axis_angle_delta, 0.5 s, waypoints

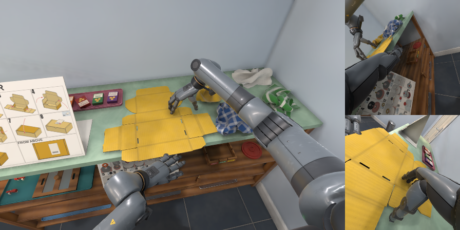R 663 -171 840, -1 -3 -100, 10 99 -3, 96, tips 17 -13 122, 29 106 123, 6 107 124, -18 107 121. L 373 -29 763, 10 -15 -98, -57 80 -18, 29, tips 57 -103 74, 33 -144 96, 6 -153 102, -22 -144 97. Base. Camera 127 -15 1396, 67 -13 -73, -19 -98 0

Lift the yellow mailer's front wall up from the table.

right position: 0.0 0.0 -0.6; rotation: -0.88 0.45 -0.11 0.9; thumb: 0.0 0.0 0.0; index: 0.0 0.0 0.0; middle: 0.0 0.0 0.1; ring: 0.0 0.0 0.0
left position: 0.2 0.1 2.2; rotation: -0.06 -0.05 -1.00 0.4; gripper: 2.9; thumb: 0.1 0.0 0.0; index: 0.0 -0.1 -0.1; middle: 0.0 0.0 0.0; ring: 0.0 0.1 0.0
base: 0.0 0.0 0.0
